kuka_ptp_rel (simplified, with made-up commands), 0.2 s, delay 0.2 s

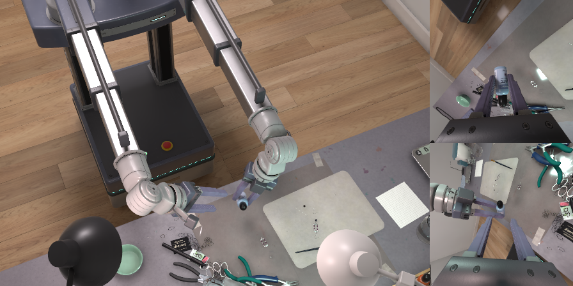R joints 2 185 173 49 -91 168, 808 -15 161, 0 75 -66, 19 -65 -74, 42. L joints -2 170 197 18 -94 -34, 799 68 92, -8 -30 -95, 59 76 -29, 28. Torso joints 580. Camera 1324 -284 1327, -49 24 -84, 41 91 3

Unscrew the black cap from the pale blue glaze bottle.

R: PTP_REL {A1 -1.05, A2 1.8, A3 1.8, A4 -1.97, A5 -0.22, A6 0.24}
R: GRIP(39.0)
L: PTP_REL {A1 -0.51, A2 -3.6, A3 -3.9, A4 -2.00, A5 1.91, A6 -14.81}
L: GRIP(22.6)
